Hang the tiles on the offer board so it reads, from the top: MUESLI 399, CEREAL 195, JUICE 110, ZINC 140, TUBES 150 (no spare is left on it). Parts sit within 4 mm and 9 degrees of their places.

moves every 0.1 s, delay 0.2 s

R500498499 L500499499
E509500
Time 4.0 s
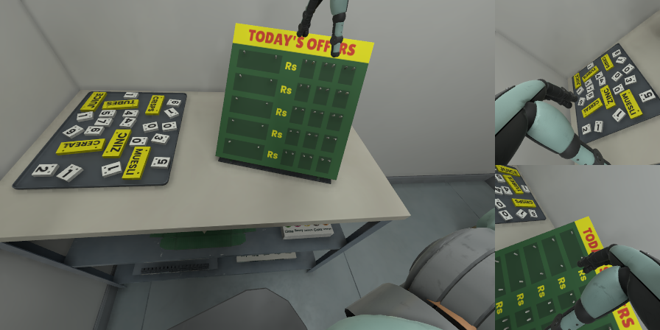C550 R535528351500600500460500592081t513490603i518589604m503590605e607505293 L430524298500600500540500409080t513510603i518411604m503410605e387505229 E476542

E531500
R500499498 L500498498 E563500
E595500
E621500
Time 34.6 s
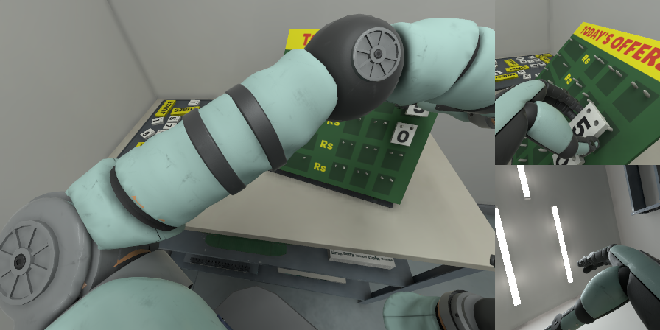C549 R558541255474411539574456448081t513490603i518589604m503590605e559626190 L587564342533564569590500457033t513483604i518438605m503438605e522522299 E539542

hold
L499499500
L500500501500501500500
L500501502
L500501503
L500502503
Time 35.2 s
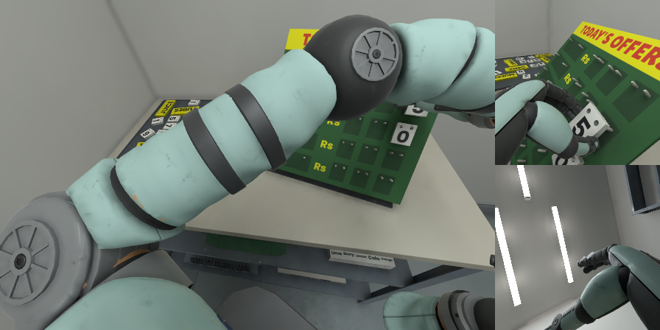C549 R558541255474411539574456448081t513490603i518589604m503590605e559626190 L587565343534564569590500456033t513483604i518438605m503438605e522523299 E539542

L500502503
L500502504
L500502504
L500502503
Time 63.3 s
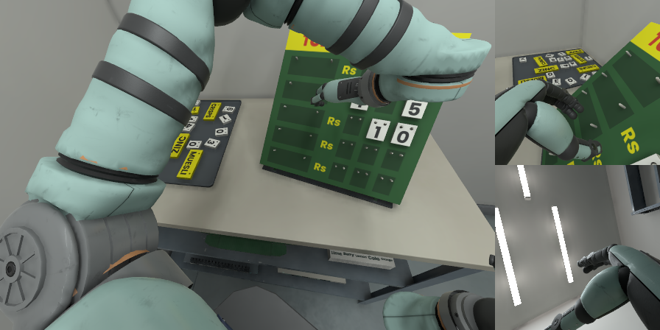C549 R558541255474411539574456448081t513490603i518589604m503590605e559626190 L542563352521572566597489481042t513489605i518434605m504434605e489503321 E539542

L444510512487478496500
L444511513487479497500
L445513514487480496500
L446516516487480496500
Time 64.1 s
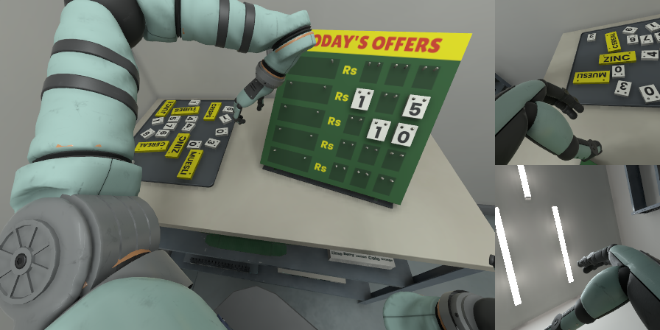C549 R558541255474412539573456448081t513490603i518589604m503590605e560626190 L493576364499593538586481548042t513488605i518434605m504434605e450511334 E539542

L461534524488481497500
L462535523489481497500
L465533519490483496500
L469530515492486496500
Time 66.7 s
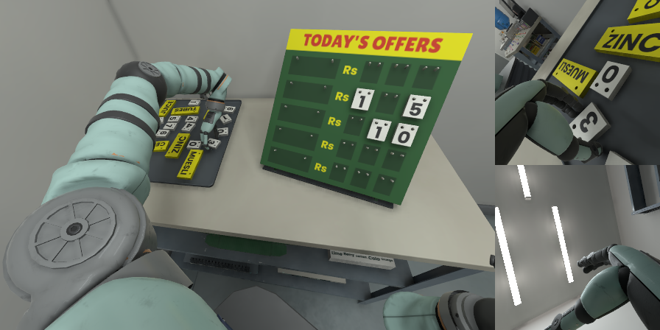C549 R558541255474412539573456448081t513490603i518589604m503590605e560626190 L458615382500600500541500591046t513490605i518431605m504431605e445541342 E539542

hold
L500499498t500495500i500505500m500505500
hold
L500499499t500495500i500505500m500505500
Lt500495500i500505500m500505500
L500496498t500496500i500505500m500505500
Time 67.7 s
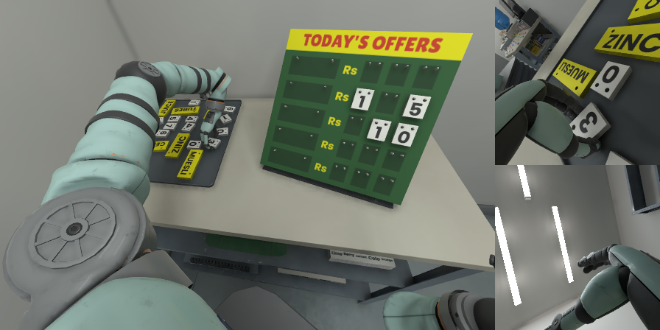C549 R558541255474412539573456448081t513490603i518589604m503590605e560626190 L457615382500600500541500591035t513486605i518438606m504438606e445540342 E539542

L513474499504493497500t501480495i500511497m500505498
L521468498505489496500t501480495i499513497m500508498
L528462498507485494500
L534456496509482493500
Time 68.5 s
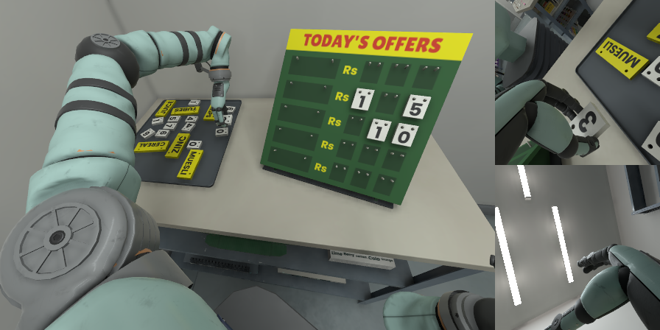C549 R558541255474412539573456448081t513490603i518589604m503590605e560626190 L475589382509598518509481598033t513483604i517438605m503438605e437527338 E539542

L541452483509480489500
L545457481509480488500
L549463480508480487500
L555472481507481486500
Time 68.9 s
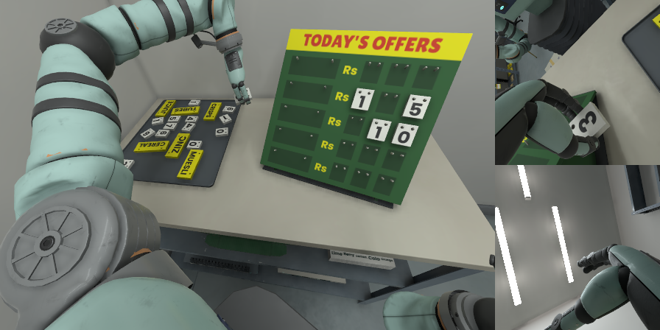C549 R558541255474412539573456448081t513490603i518589604m503590605e560626190 L493567377515592536475468592033t513483604i517438605m503438605e431521334 E539542

L559480482506483486500
L561485483506484485500
L562487482506484483500e522496505
L562489482505485481500
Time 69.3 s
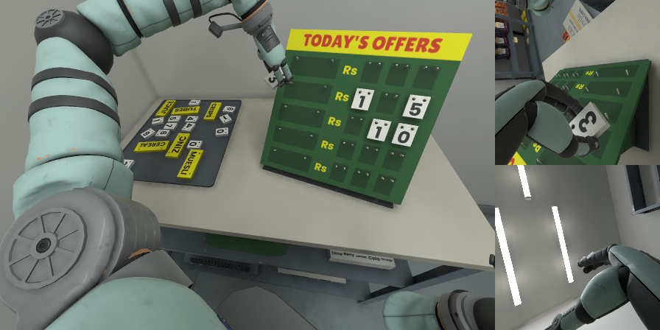C549 R558541255474412539573456448081t513490603i518589604m503590605e560626190 L520553369520583553441467574033t513483604i517438605m503438605e436519335 E539542

L561491483504486481500
L557496487503487482500
L551500491502489483500
L543504496502492485500
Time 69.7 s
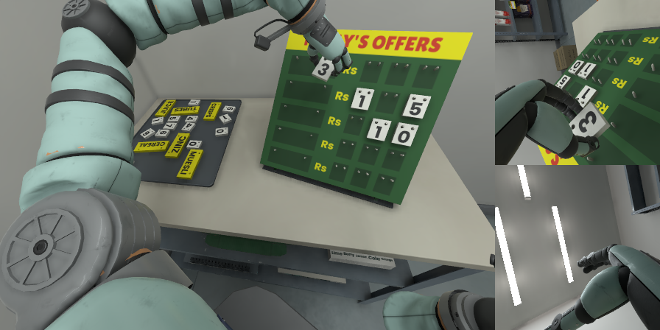C549 R558541255474412539574456448081t513490603i518589604m503590605e560626190 L544549364526574562421479557033t513483604i517438605m503438605e445517336 E539542

L534506500501494488500
L523506501501496492500
L513505502501498495500
L506503501
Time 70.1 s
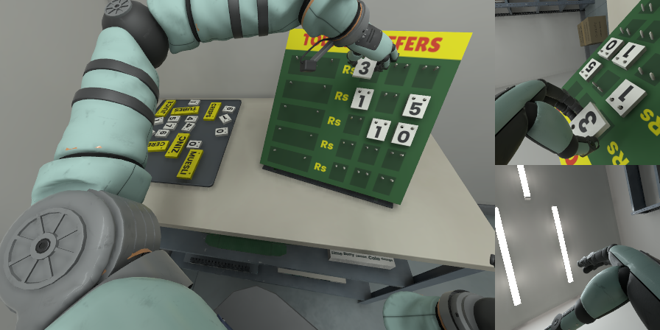C549 R558541255474411539574456448081t513490603i518589604m503590605e559626190 L564550362532566568410498544033t513483604i517438605m503438605e458520338 E539542

hold
hold
hold
hold
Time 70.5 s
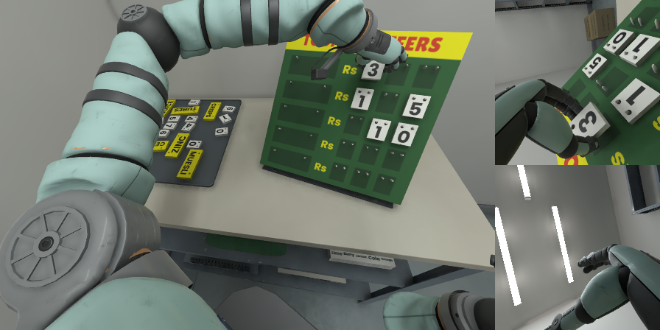C549 R558541255474412539574456448081t513490603i518589604m503590605e560626190 L567552363533565569410500543033t513483604i517438605m503438605e459521339 E539542

hold
L499499500
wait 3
L500499499501500500500
L501500501502500501500
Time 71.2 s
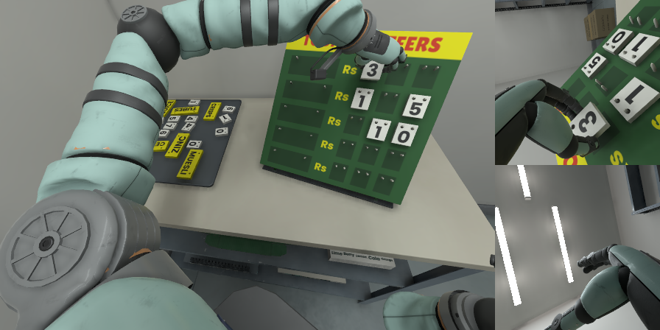C549 R558541255474412539573456448081t513490603i518589604m503590605e560626190 L567552363533565569410500543033t513483604i517438605m503438605e459522339 E539542

L502500502
L502501502
L502502502
L501502503
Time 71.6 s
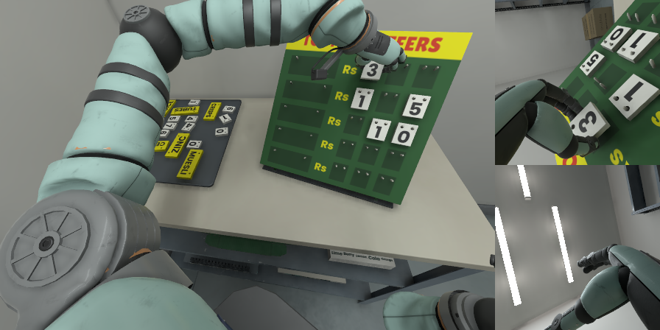C549 R558541255474412539574456448081t513490603i518589604m503590605e560626190 L568552365533564570410499543033t513483604i517438605m503438605e460522339 E539542

L501502503
L502502502
L502501502e504501500
L501501502e502501500
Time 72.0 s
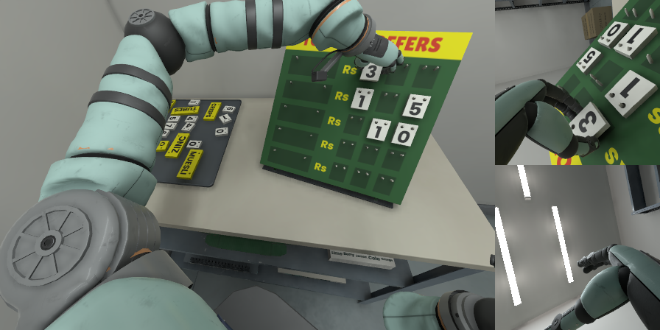C549 R558541255474412539574456448081t513490603i518589604m503590605e560626190 L568554366533564570410499543033t513483604i517438605m503438605e461523339 E539542

L501502502e503501500
L501501502
hold
hold
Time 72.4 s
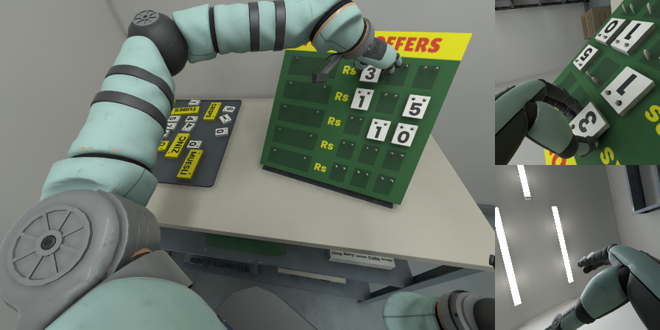C549 R558541255474412539573456448081t513490603i518589604m503590605e560626190 L569556368533564570410499543033t513483604i517438605m503438605e462523339 E539542

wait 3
L500498497
hold
hold
L499498498t501483496i500512498m500507498
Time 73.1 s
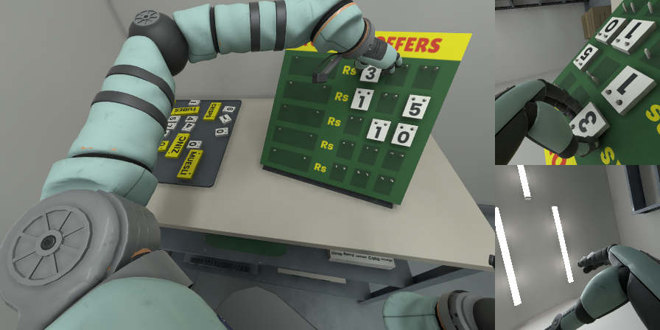C549 R558541255474412539573456448081t513490603i518589604m503590605e560626190 L569556368533564570410499543033t513483604i517438605m503438605e462523339 E539542

L499497498t500492498i500505499m500503499
Lt500501500i500499500m500499500
Lt500501500
Lt500501500i500498500m500498500
Lt500501500i500498500m500498500
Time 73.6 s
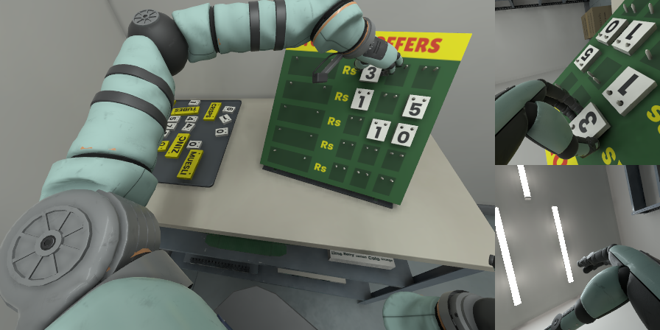C549 R558541255474412539573456448081t513490603i518589604m503590605e560626190 L569556368533564570410499543035t512485604i517437605m503437605e462523339 E539542

L498496496t500503500i500497500m500497500
L497493493
L494489488i500499500
L491486484
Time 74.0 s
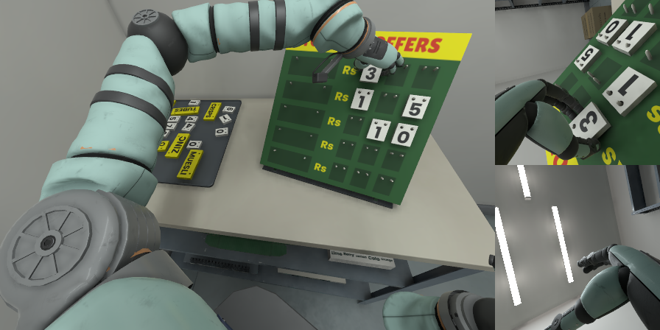C549 R558541255474412539574456448081t513490603i518589604m503590605e560626190 L569555367533564570410499543040t512487604i517435605m503434605e461522339 E539542

L484488487498501501500
L475493492496500502500
L465498497494499503500
L457501500492499504500
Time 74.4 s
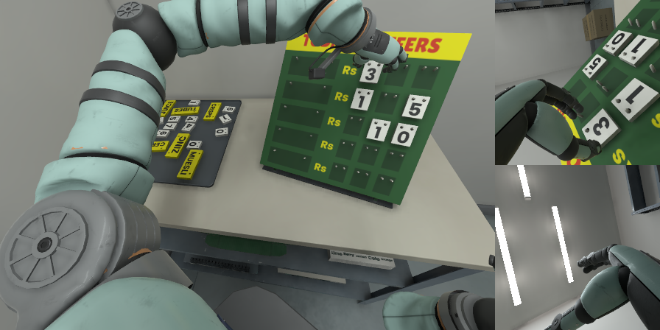C549 R558541255474411539573456448081t513490603i518589604m503590605e559626190 L565551362533565569410499544042t512488604i517434605m503433605e457520339 E539542

L449506503491499505500
L443510505490498505500e456502490
L442513507489498505500
L442515509489498506500
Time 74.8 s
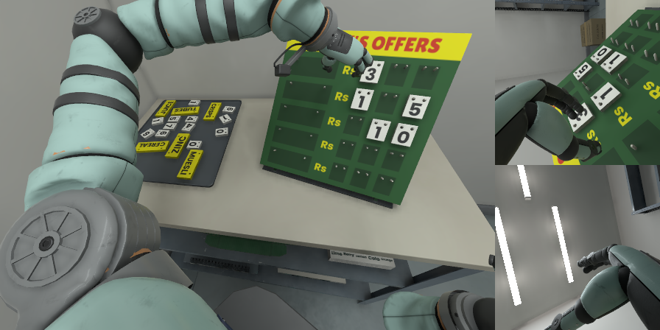C549 R558541255474412539573456448081t513490603i518589604m503590605e560626190 L546552362528573562410499543042t512488604i517434605m503433605e441520337 E539542

L442516510489497506500
L443517509490497505500
L443519510490497504500
L444520511489496504500
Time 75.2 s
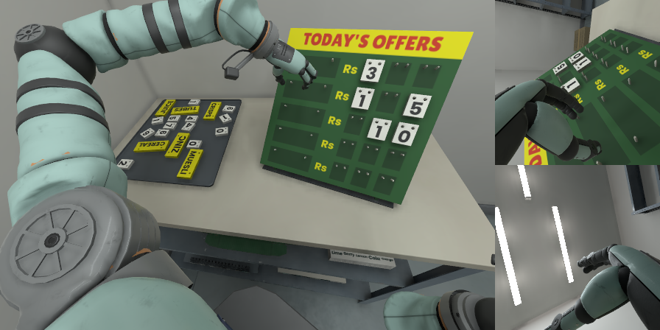C549 R558541255474412539573456448081t513490603i518589604m503590605e560626190 L520559365521584550408499540042t512488604i517434605m503433605e422522330 E539542

L444521511490496504500
L445522511490497504500
L446523512490497504500
L447525512491496503500
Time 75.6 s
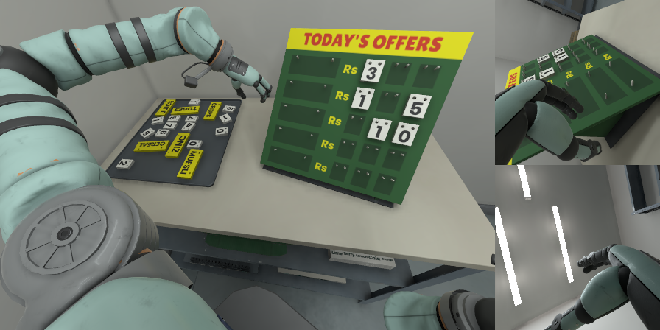C549 R558541255474412539573456448081t513490603i518589604m503590605e560626190 L495568370514592538406500535042t512488604i517434605m503433605e409524321 E539542

L447525512491496503500
L447526512491496503500
L448527511491496502500
L448527510492496502500
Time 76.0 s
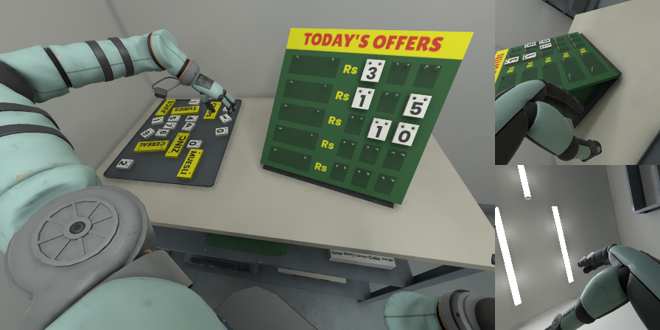C549 R558541255474412539573456448081t513490603i518589604m503590605e560626190 L468582376508597522404501530042t512488604i517434605m503433605e403525316 E539542

L449527510493496503500
L450528509493496503500
L453527507493496503500
L460525506494496503500
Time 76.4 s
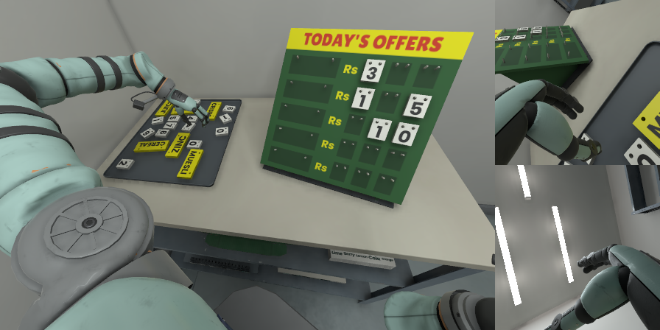C549 R558541255474412539573456448081t513490603i518589604m503590605e560626190 L447593380505599512403502524042t512488604i517434605m503433605e404527317 E539542

L468522504496496503500e511511515
L475518502497497503500
L484512501
L491509499499499501500
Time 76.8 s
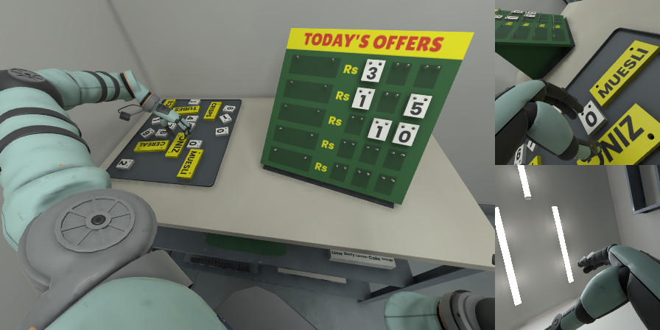C549 R558541255474412539573456448081t513490603i518589604m503590605e560626190 L429605382502600502402502518042t512488604i517434605m503433605e408532322 E539542

L496504499
hold
hold
hold
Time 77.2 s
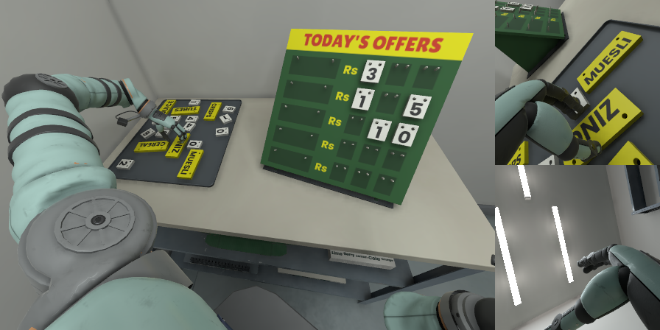C549 R558541255474412539573456448081t513490603i518589604m503590605e560626190 L424610383501600500401501516042t512488604i517434605m503433605e410536325 E539542

hold
L500499499t500502500i500497500m500497500
L501501500t500504500i500495500m500495500
L501503500
L500504499
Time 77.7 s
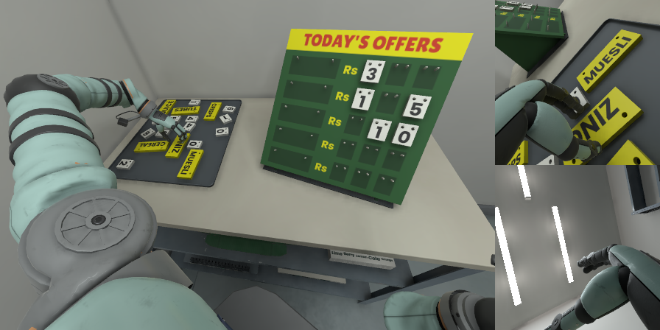C549 R558541255474412539573456448081t513490603i518589604m503590605e560626190 L424611383500600500401500516044t512489605i517433605m503432605e410536325 E539542

L500505498
L500506498
L500505499
L501503499
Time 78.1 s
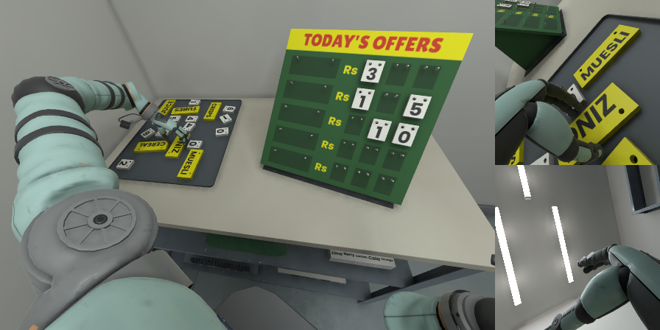C549 R558541255474412539573456448081t513490603i518589604m503590605e560626190 L424614383500600500401500516050t512492604i518429605m503429605e411537326 E539542

hold
L500499498
hold
hold
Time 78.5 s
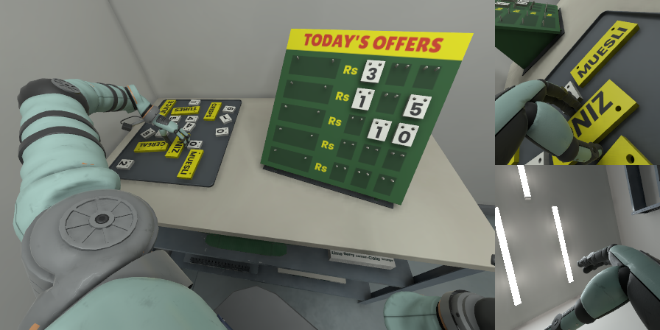C549 R558541255474412539573456448081t513490603i518589604m503590605e560626190 L424616383500600500401500516050t512492604i518429605m503429605e411538327 E539542

L500499499t500497500i500503500m500503500
Lt500494500i500505500m500505500
Li500505500
Lt500499500i500502500m500505500
L501497498t501496500i500502500m500501500
L501494498t501489499i500507500m500503500
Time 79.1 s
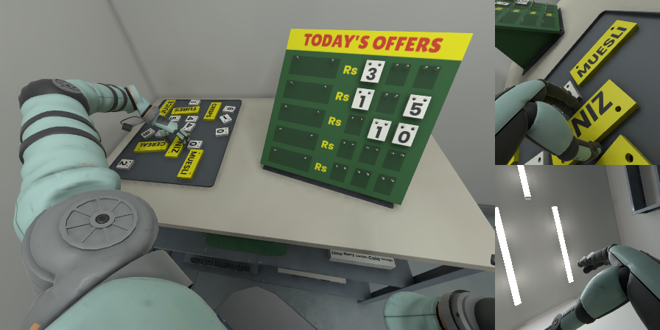C549 R558541255474412539573456448081t513490603i518589604m503590605e560626190 L424616384500600500401500516045t512490605i518432605m503432605e411539327 E539542

L500489499t501481497i500511499m500504499
L501485498501501500500t501480496i500512498m500506498
L507482495502505500500t501479496i500514498m500508498
L514479491504509501500
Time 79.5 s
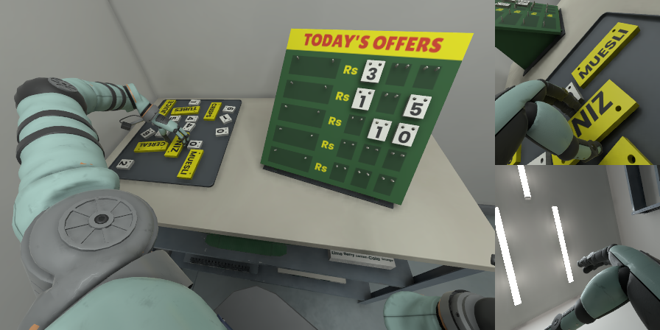C549 R558541255474412539573456448081t513490603i518589604m503590605e560626190 L424614383500600500401500516044t513489605i518433606m503432605e411537326 E539542

L521477487506514502500
L527477483508518502500
L533476481510521503500
L538476479511523504500
